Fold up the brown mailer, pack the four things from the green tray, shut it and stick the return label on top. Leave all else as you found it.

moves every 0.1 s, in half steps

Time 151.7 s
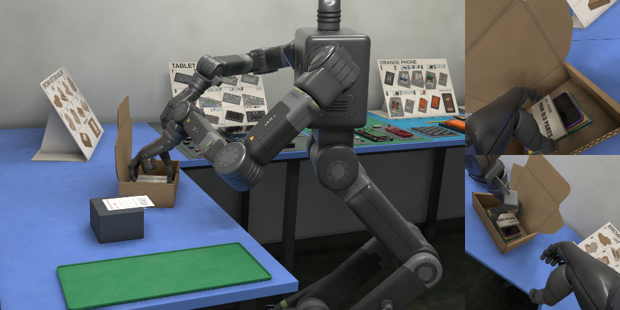C515 R465615735500600500410500457062t515508624i521585625m504585625r488586622l473588609e534567809 L450639679500600500600500503084t515503624i524404625m506403625r490458556l478458551e511607610

Lt500496500i500502500m500502500
Lt500501500i500499500m500499500r500501500
Lt500501500i500499500r500501500
Lt500501500i500498500m500498500
Lt500501500i500498500m500498500
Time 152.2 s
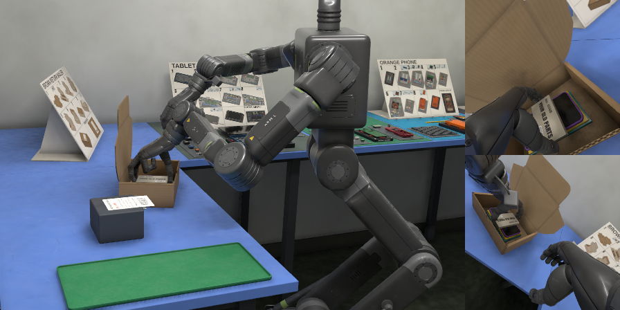C515 R465615735500600500410500457062t515508624i521585625m504585625r488586621l473588609e534567809 L450639679500600500600500503089t515506624i524402625m506402625r490458556l478458551e511607610

Lt500505500i500495500m500494500r500500501l500501501
Lr500502503
Lt500503500m500497500r500501506l501502505
Lr500501504l501501503
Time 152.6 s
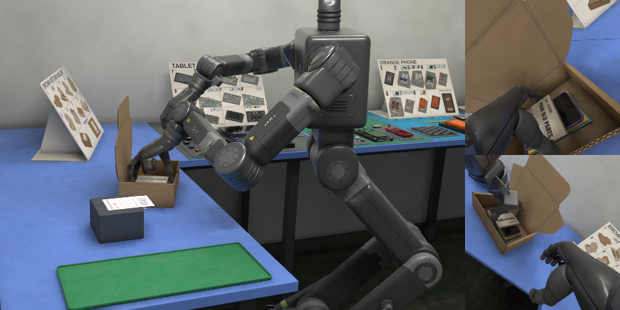C515 R465615735500600500410500457062t515508624i521585625m504585625r488586621l473588609e534567809 L450639679500600500600500503096t515511623i524397625m506396625r490460559l478459553e511607610

L502492499r500500503l500500504
L504466499r500500502l500501504
L507438496l500501504
L520424481r500500502l501501503
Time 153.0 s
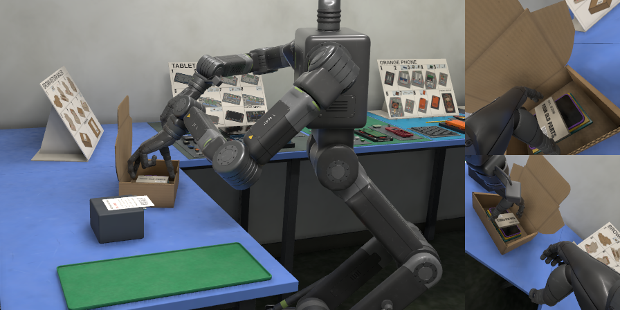C515 R465615735500600500410500457062t515508624i521585625m504585625r488586621l473588609e534567809 L450634679500600500600500503096t515510624i524397625m506397625r490460563l478461558e510605610

L530428470t500495501i500503500m500503500r500500503
L519438492t500490501i500509500m500509500e483482496
L501448520t500487500i500512500m500512500
L495468528t500489500i500511500m500512500
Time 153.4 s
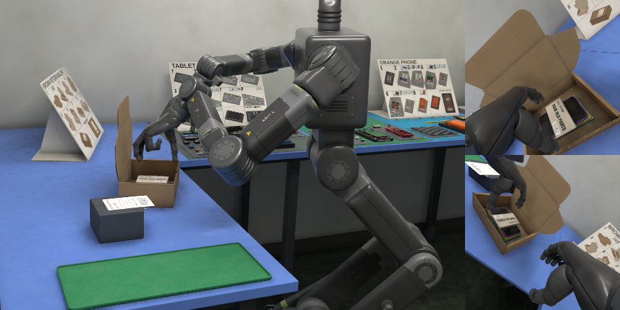C515 R466615735500600500410500457062t515508624i521585625m504585625r488586621l473588609e534567809 L453621678500600500600500503081t515501625i524406625m506404625r490460565l479461559e507602610

Lt500490500i500512500m500512500
Lt500488500i500512500m500512500
Lt500487500i500511500m500512500
Lt500490500i500512500m500512500
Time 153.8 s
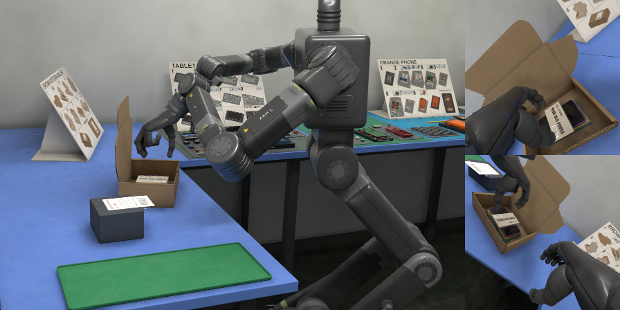C515 R465615735500600500410500457062t515508624i521585625m504585625r488586621l473588609e534567809 L453620679500600500600500503053t515487625i524420625m506419625r490460566l479461559e506601612

Lt500491500i500505500m500506500
Lt500498500i500505500m500505500
Lt500497500i500503500m500503500
Lt500500499i500502500m500501500
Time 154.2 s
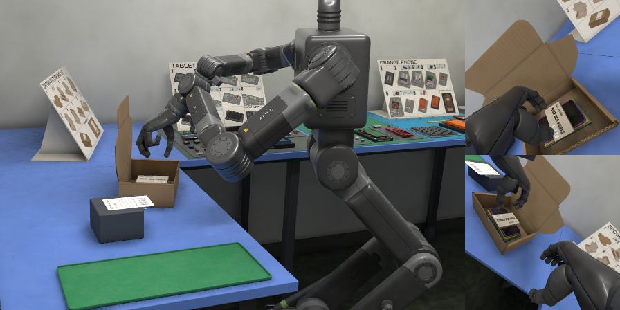C515 R465615735500600500410500457062t515508624i521585625m504585625r488586621l473588609e534567809 L453620679500600500600500503038t515481625i524427626m506427625r490460566l479461559e506601612

L502496499500502500500t500499500i500501500m500501500
R486498499489500493500 L499494498500512500500t500497500i500502500m500501500
R466500500477500488500 L496492498500526500500t500492499i500504499m500504499r500500499l500500499
R450500500466500484500 L495490497500536500500t500499500i500501500m501500500r500500501l500500501
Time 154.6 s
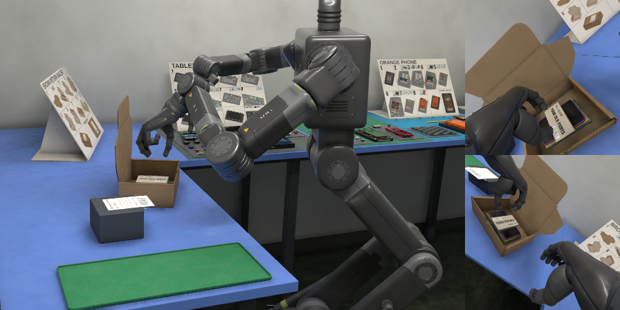C515 R463615735504600493410501457062t515508624i521585625m504585625r488586621l473588609e533567809 L453619679500600500600500494033t515477624i524430625m506429625r490460565l479461559e506600610

R448502499463500484500 L496490498502538499500t500501500i500499500m500500501l500500501
R448500499463500484500e480508488 L497492497502538499500m500499501l500500501
R449500498464500485500 L497496497502538499500
R449500498464500485500 L495516497500530500500i500499500
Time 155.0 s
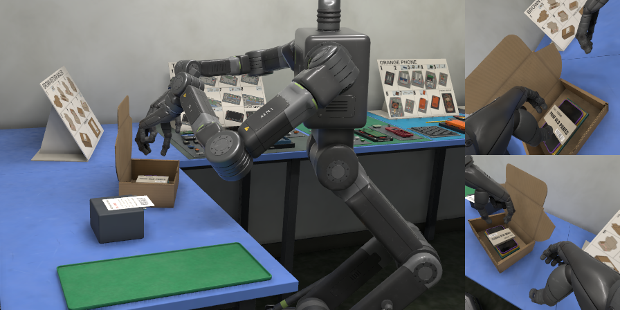C515 R452616734516594468410501456062t515508624i521585625m504585625r488586621l473588609e529569806 L451618679501600500595499468034t515478624i524429625m506429626r490460566l479461560e505598604

R452502498466500484500 L494542499500518500500
R450504500465500483500 L496568498500508500500
R449504498465500483500 L496580498
R443508488471500487500 L497568497
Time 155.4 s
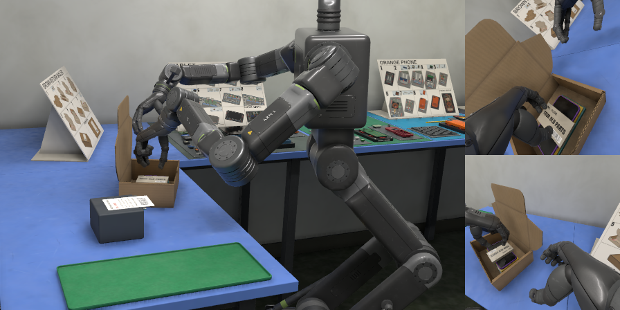C515 R442616733527580447410501456062t515508624i521585625m504585625r488586622l473588609e522576800 L450630679501600499592499460034t515478624i524429625m506429626r490460566l479461560e509602603

R435510478481500493500 L502550499e512512495
R450512456 L502534499e507508496
R480512439 L500528497
R523508447501504502500 L503526497t500499500
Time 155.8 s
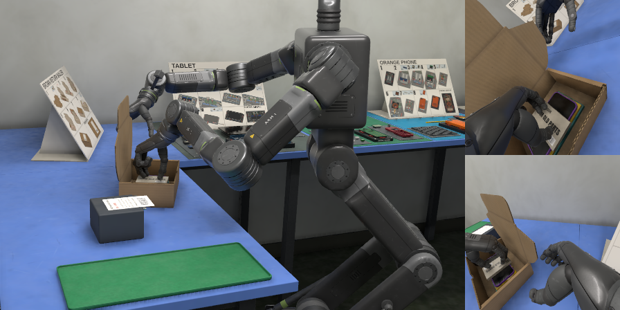C515 R433619725530574440410500455062t515508624i521585625m504585625r488586621l473588609e513580790 L449636680500600500592500460034t515479624i524430625m506431625r490460566l479461560e511603602

R554504468500508503500e541496536 L505526496499500498500m500498500
R566506476498516504500 Lm500497500
R563506463496522508500 Li500498501m500497501
R550506451496528511500i501497500 Lt500498500i501497501m500497501
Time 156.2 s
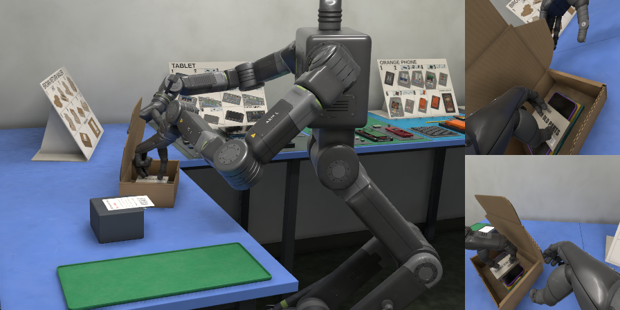C515 R443620719521575437406497465063t515508624i520588625m504585625r488586621l473588609e522579798 L449636680500600500592500460034t515479624i523430625m506429625r490460566l479461560e511603602

R536504444497530513500 Lt500497500i501499501m500500501r500500499l500500499
R522502442496528511500i502496500 Lt501493499i500502500m500502500r500500498l500500498
R512500443496526514500i502497501 Lt501488498i500504499m500505499r500500497l501500497
R504498445496526514500i503497501e517568473 Lt501489498i500503499m500504499r500500497
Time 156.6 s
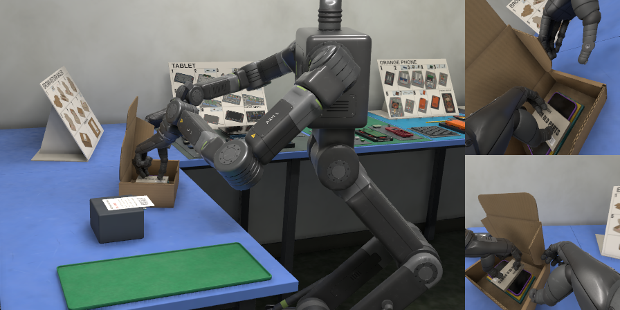C515 R448621710501575433402488485062t515508624i520586625m504585625r488586621l473588609e526580800 L449636680500600501592500460033t515479624i523430625m506430625r490460565l479461558e511603602

R494498443497528515500i503497501e518592456 Lt501491499r500500497l501499497
R481502446498532517500 Lt501494499i500501500m500499500r500500497
R464502447500534518500i501501500 Lt501496500i500500501r500500497l500500498
R456504453501534517500 Lt501497501i500499501m500498501r500499498l500499498
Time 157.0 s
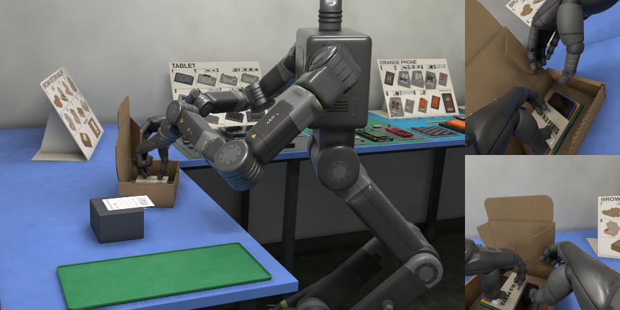C515 R445621699479572434403477505060t515508624i522581626m504585625r488586621l473588609e530599789 L450636680501600500592500460030t515477624i523432624m506432624r491460561l479460555e511603602

R464502470501522510500i500503500 Lt501498501m500498501l500499499
R485502489503510503500t500504500i499497500m501498500r500497500l500499500 Lr499499501l500500501
R518498509509500495500t500509500i499490499m501493500r500492500l500493500 Li500498500
R546496521515496490500t500513500i499489499m501488500r500488500l500490500 Lt500499500m500498500r500500502l500501502
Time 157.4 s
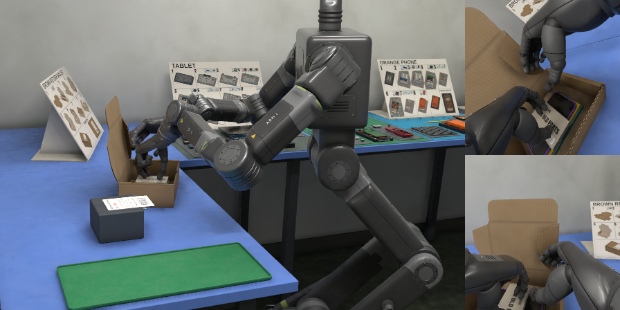C515 R443621696471573438405473514054t515511624i521579626m504582625r488583622l473586610e530605783 L450636680501600501591500460030t515477624i523432625m506431625r490459561l479460555e511603603

R561496530520494486500t500511500i500495500r500489500l499490499 Li500497500r500500502
R561496527524494485500t500503500i500497500m500496500r500495500l499493499e505460543 Lr500500502l500500502
R552494519528492487500t500502500m500498500r500497500 Lr500500502
R543492511531492487500t500501500l500498500 Lt501500500
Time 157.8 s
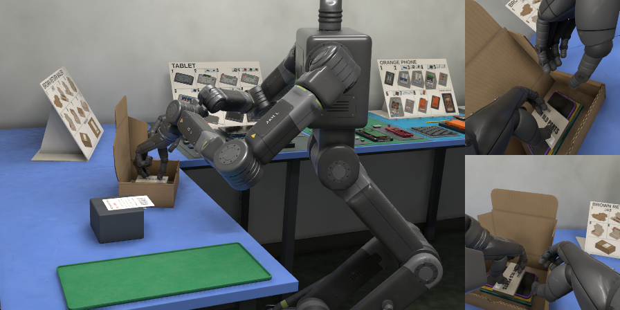C515 R455620702479583449402480506037t515520624i521572625m504573625r488573622l472575609e531599791 L450636680501600500592499460031t515477624i523431624m506430624r490459563l478460557e511603603

R539494509531492487500t501513497i500493499m500496499 Lt501499500i500499501
R535494507529492488500t500501500i500501500m500501500 Lt501497500m500500501r500500499l501500499
R522498505520494493500t501510498i500495499m500497499 Lt501494499i500501500m500501500r500500498l501500498
R508498501t500495502i500503501m500501501 Lt501493499m500502500r500500497
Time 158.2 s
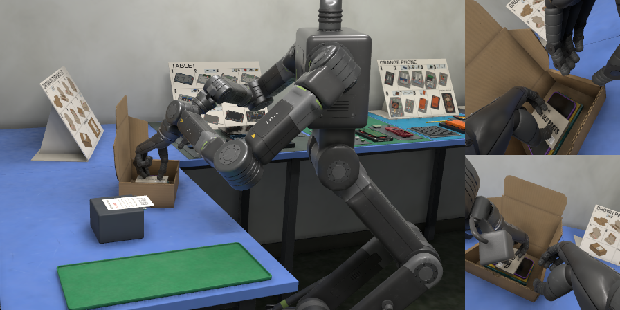C515 R463619704487593465401485498029t515526623i521570625m504571624r488572622l472574609e528595791 L450636680500600501591500460031t515477624i523432625m506431625r490459563l479460557e511603603

Rt500496501 Lt501495500m500501500r500500497l500500498
Li500500501l500499498
Lt501496500r500499498
Lm500499500
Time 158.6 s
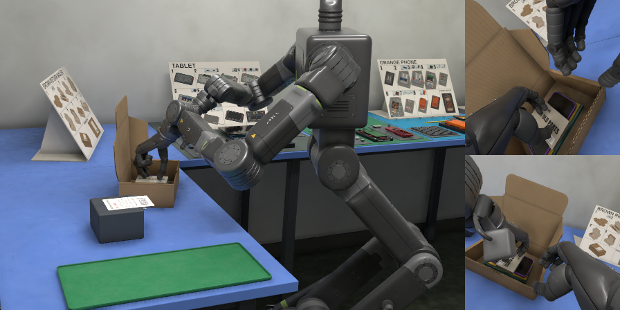C515 R463619704487593466401486498034t515522624i521571626m504571625r488572622l472574609e528595791 L450636680500600501592500460030t515477624i523432625m506431625r490459560l479459554e511603603

R496500498 Lt501497500i500499500r500499500
R493502498 Lt501498500i500498500m500498500r500500502l500501501
R492502496 Lt501499500l500501502
Lm500499501r500501503
Ll500500502
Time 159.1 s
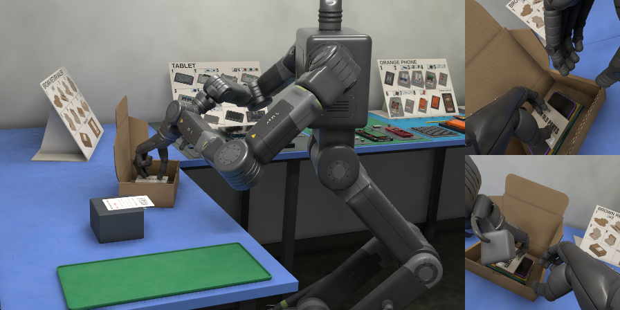C515 R463619704487593466401486498034t515522624i521571626m504571625r488572622l472574609e527595791 L450636680501600501591500460031t515477624i523431625m506430624r490459561l478460556e511603602

Lt501495500i500500501m500501500r500500501
Lr499499498l501500499
L503510495t501496500i500499500r499500498
L508476494t501502501i500494501m500495501r499500500l501500500
L511440491t500512501i500487501m500487501r500500502l500500502
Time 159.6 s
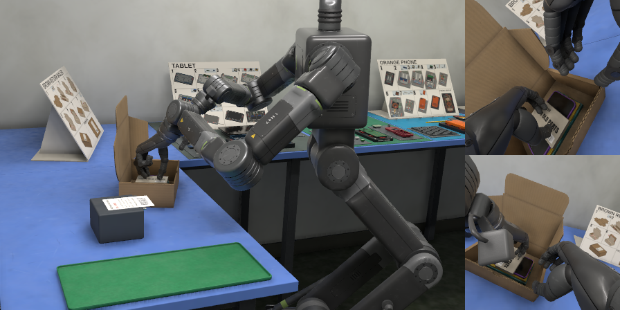C515 R462620704488593466401486498034t515522624i521571626m504571625r488572622l472574609e527595791 L450636679501600500592499460030t515475624i523430625m506430625r490459561l479460556e511603602

L517410483504500499500t500517501i500485501m500484501r500500502l500500503
L528420461510500497500r500500502
L539448431518500493500i500495499r500500502
R503498497 L547474406525500490500r500500502l500500501
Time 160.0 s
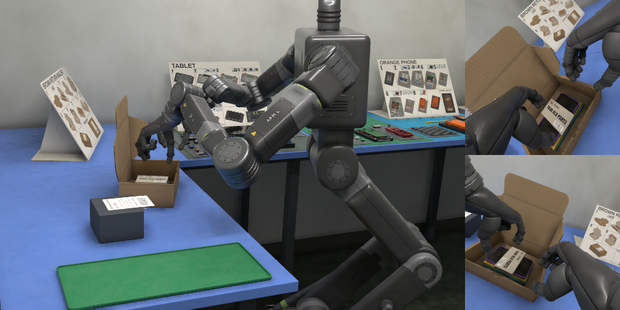C515 R462620704488593465401486498034t515522624i521571626m504571625r488572622l472574609e527595791 L455621673503600506592500460061t515491625i523415626m506415626r490459564l479460558e512600594

L548486395528500487500
R502498490504496499500 L541490393528500487500r500501501l500501501
R499496474513486497500 L525494393530500486500
R497496459523476496500 L508496391531500484500
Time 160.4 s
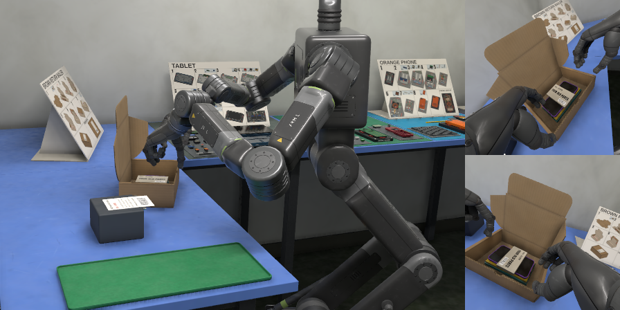C515 R462619702490594468401487494034t515522624i521571626m504571625r488572622l472574609e525595789 L464619653511596526592500460062t515492625i523415625m506415626r490460566l478461560e528598573

R496496449527470495500 L494496390534500485500
R498496447527470495500 L478494396534500485500l501500500
R497494450527470495500 L456494409534500485500
R497496453527472495500 L432494431533500486500
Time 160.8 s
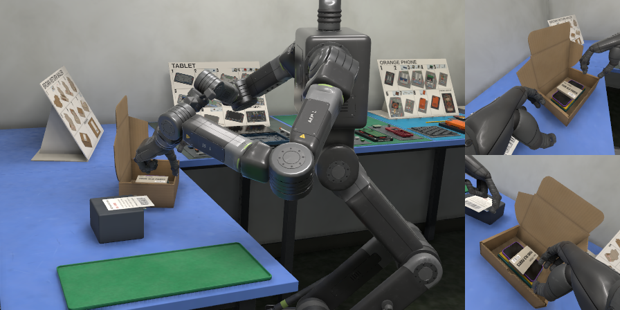C515 R462619692497599486404493472034t515522624i521571626m504571625r488572622l472574609e512593779 L460618632521586547592500460062t515492625i523415625m506415626r490460566l479461560e539593562

R494500455525472495500e444476448 L412496454528500487500
R487512456522476495500 L399498475522500489500
R469534463513484497500 L399506498515500493500
R455554467 L419512521507500496500
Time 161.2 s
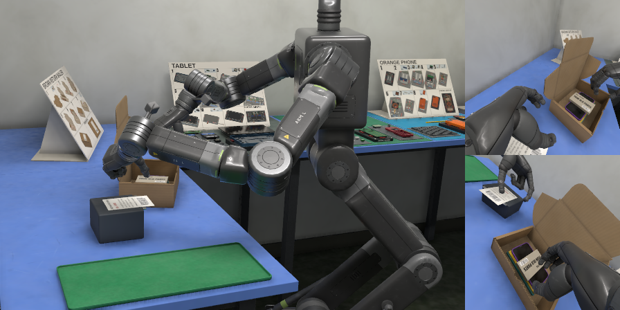C515 R459622684502600501410502456034t515522624i521571626m504571625r488572622l472574609e503590769 L441617626527575561591500460062t515492625i523415625m506415626r490460566l479461560e525594571

R447564474 L456514547
R454562479 L488510557
R471554487 L502504540
R488542495
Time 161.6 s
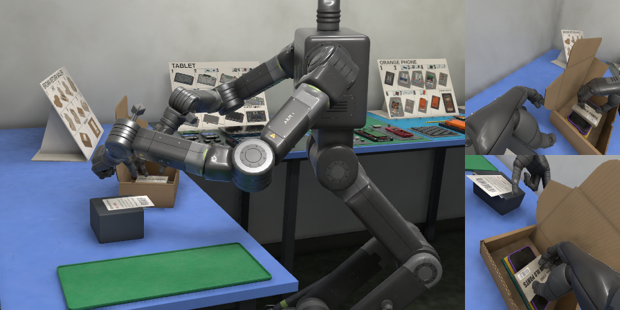C515 R450634679502600501411502455034t515522624i521571626m504571625r488572622l472574609e503594762 L435620635527574561591500460062t515492625i523415625m506414626r490460566l479461560e519595578

R497534500
R501532502
hold
Ri500504501m500502501
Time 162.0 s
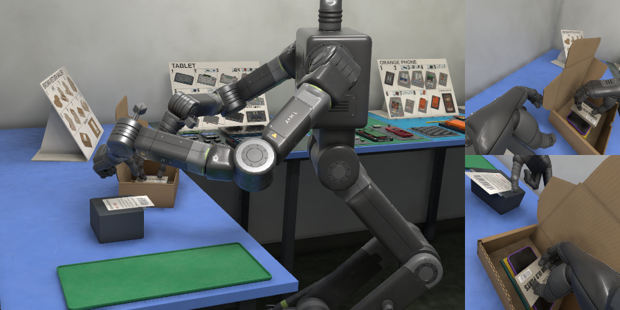C515 R449636678500600500411500455033t515521624i521568625m504570625r488572622l472574609e503595761 L436619635527574561592500460062t515492625i523415625m506414626r490460566l479461560e519595578

Rt500501501i500505501
Rt500502501i500506501
Rm499503501
Rt501502500i500507501
L497500503
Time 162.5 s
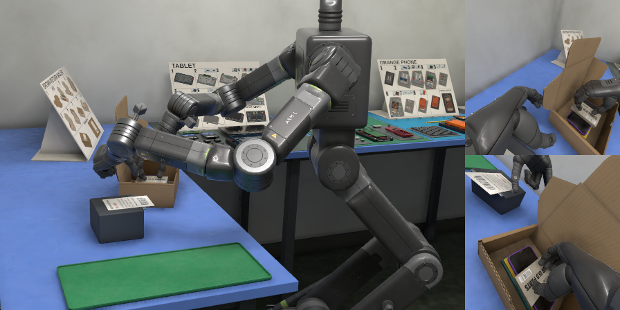C515 R449636678501600500411501455033t514522624i520570625m504571625r488572622l472574609e503595761 L436620635527574561592500460062t515492625i523415625m506414626r490460566l479461560e519596578

Ri501506501m500503501 L494502502
hold
Rt502502500i501507501
hold
Rm500504501
L498500501
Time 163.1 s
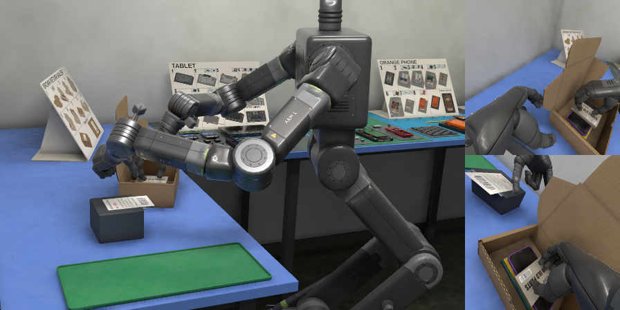C515 R449636678501600500411500455034t514522624i521571625m504571625r488572622l472574609e503595761 L435620635527574561592500460062t515492625i523415625m506414626r490460566l479461560e519596579

Ri501507502 L521500506500496500500
L549502512501492502500e552512462
Rt501503500i500503501m500501501 L563504526501484504500
R505532506t501508499i500499500m500498500 L562506540504478507500
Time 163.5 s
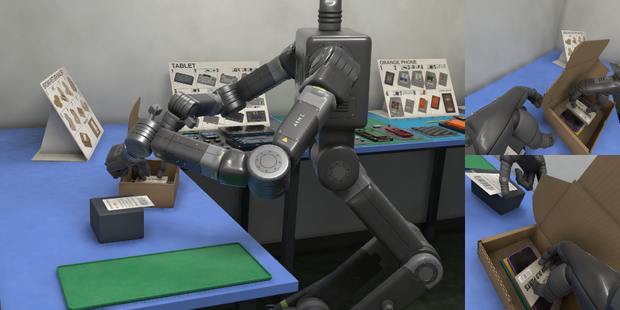C515 R449636678500600499411500455035t514521624i521570625m504572625r488572622l472574609e503595761 L444620638520575563595503468063t515492625i523413625m506414626r490460566l479461560e527597573

Rt501511498i500497499m500497499 L548506554505472512500i501502501
Rt501510498 L533504561505468512500
Rm500498500 L517502564504466515500i503503501
Ri500497500 L507502565503468516500i503503500
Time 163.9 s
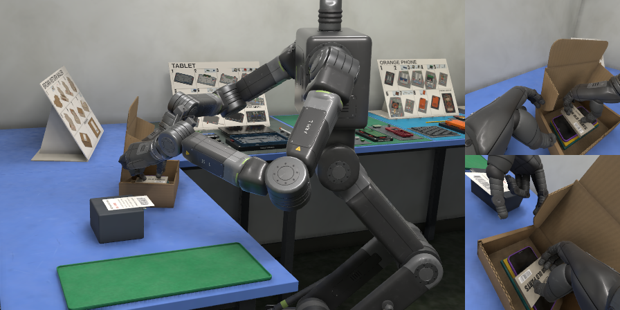C515 R449636678500600499411500455030t514524623i521570624m504569624r488572622l472574609e503595761 L449621648497574567599512490062t515492625i523414626m506414626r490460566l479461560e538603571

Rt501508499i500497500 L494502562503468519500
L483502558501466517500
L468502552500466516500
Rt501504500i500498500 L457504549500468516500i501498500
